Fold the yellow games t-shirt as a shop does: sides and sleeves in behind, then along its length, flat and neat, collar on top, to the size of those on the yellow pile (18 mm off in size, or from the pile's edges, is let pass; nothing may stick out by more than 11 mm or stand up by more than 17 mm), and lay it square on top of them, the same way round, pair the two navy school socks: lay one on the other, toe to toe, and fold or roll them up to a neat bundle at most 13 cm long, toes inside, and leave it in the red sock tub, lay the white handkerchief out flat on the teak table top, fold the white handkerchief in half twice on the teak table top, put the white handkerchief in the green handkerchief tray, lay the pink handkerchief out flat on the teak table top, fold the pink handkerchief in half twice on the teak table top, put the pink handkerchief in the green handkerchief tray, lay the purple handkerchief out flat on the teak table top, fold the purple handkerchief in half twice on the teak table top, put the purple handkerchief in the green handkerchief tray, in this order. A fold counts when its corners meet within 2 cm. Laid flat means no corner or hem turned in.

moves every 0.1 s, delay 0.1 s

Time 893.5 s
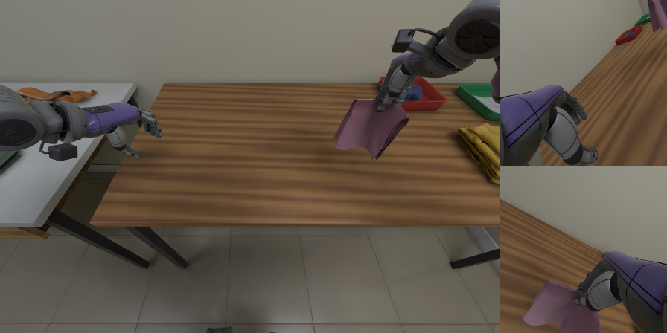C552 R572563343501600503527497596000t518544624i522557627m502548625r489542619e614541264 L437582332511597520452523415049t515485624i521421625m504421625r487421621e376541242 E500552

B500491502
B500489502
B500488502
B500487502
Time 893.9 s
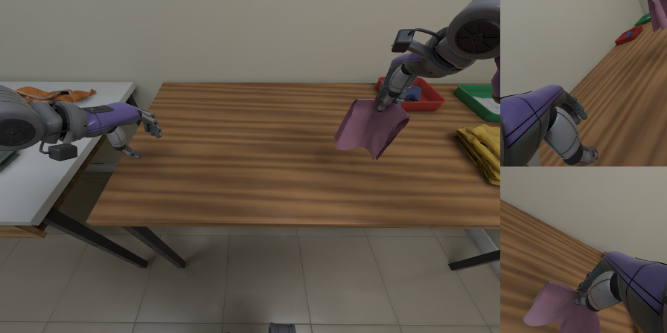C552 R573563343501600503528497596000t518544624i522557627m502548625r489542619e614541264 L437582332511597520452523415049t515485624i521421625m504421625r487421621e376541242 E500552

R500500500 B500486503
B500484503
B500482504
B500480504
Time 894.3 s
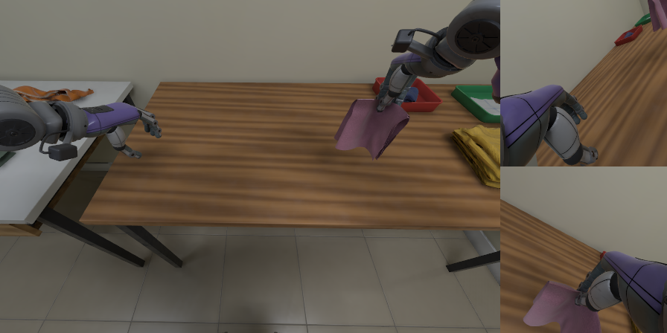C552 R573563343501600503527497596000t518544624i522557627m502548625r489542619e614541264 L437582332511597520452523415049t515485624i521421625m504421625r487421621e376541242 E500552

B500479504
B500478504
B500477504
B500475505
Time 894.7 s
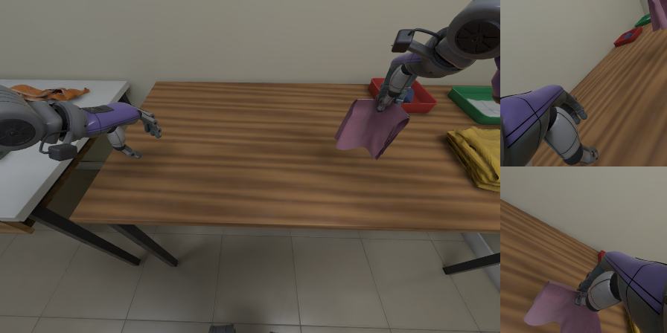C552 R573564343501600503527497596000t518544624i522557627m502548625r489542619e613541264 L437582332511597520452523415049t515485624i521421625m504421625r487421621e376541242 E500552

B500474505
B500472506
B501472506
B501470506
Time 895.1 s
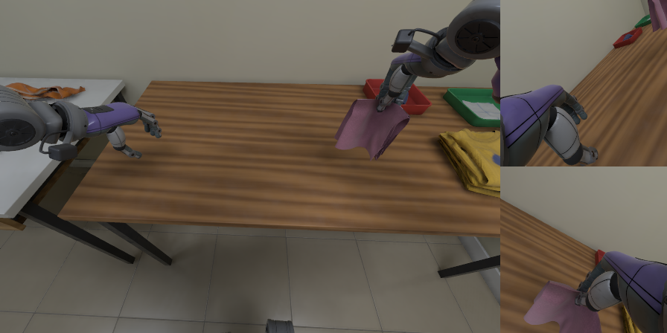C552 R573564343501600503528497596000t518544624i522557627m502548625r489542619e614541264 L437582332511597520452523415049t515485624i521421625m504421625r487421621e376541242 E500552

B500468506
B500468506
B500467506
B500466506
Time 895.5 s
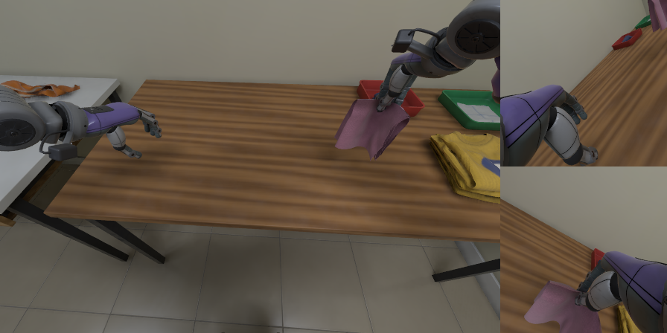C552 R573564343501600503528497596000t518544624i522557627m502548625r489542619e613541264 L437582332511597520452523415049t515485624i521421625m504421625r487421621e375541242 E500552

B500465507
B500464507
B500463507
B501463507
